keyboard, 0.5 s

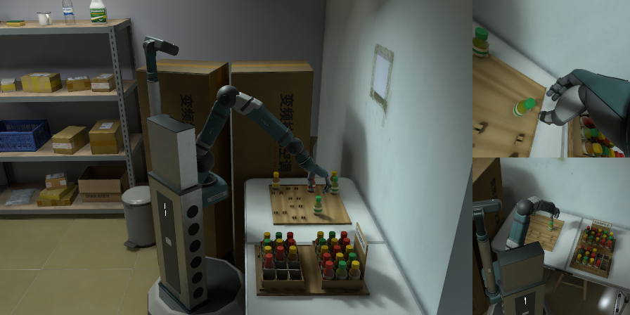R 354 912 1662, 0 100 -1, 97 0 -23, 37, tips 15 21 124, 21 73 125, 4 73 125. Base. Camera 1063, -1 41 91, 100 2 0

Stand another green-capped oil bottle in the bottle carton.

> d5 f27 w14 q1
